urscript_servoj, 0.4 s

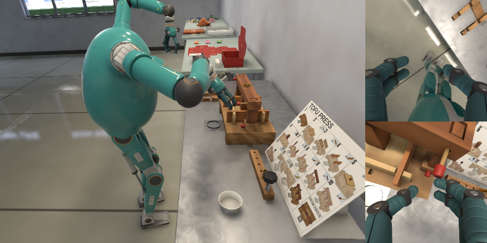R joints 50 74 -45 136 46 -92 151, 433 -300 945, 53 -20 -83, 4 -96 26, 25, tips 0 -22 145, 12 20 146, -12 20 147. L joints -4 126 21 125 -57 75 -20, 310 331 1070, 1 0 -100, 51 -86 0, 56, tips 0 37 146, 12 -36 147, -12 -36 146. Torso joints 482. Base. Camera 0 -1159 1418, 20 84 -51, 96 -26 -5
servoj([0.8692, 1.2983, -0.7846, 2.3657, 0.8007, -1.6042, 2.6408]) # right
rq_move(205) # right
set_thumb([0.000, -0.022, 0.145]) # right
set_index([0.012, 0.020, 0.146]) # right
set_middle([-0.012, 0.020, 0.147]) # right
servoj([-0.0641, 2.2047, 0.3588, 2.1799, -1.0020, 1.3016, -0.3436]) # left
rq_move(142) # left
set_thumb([0.000, 0.037, 0.146]) # left
set_index([0.012, -0.036, 0.147]) # left
set_middle([-0.012, -0.036, 0.146]) # left
set_torso([0.482])
set_base([0.000, 0.000, 0.0000])

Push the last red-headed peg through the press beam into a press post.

servoj([0.8776, 1.2920, -0.7817, 2.3264, 0.8053, -1.5869, 2.6120]) # right
rq_move(206) # right
set_middle([-0.012, 0.019, 0.147]) # right
rq_move(141) # left
set_thumb([0.000, 0.038, 0.146]) # left
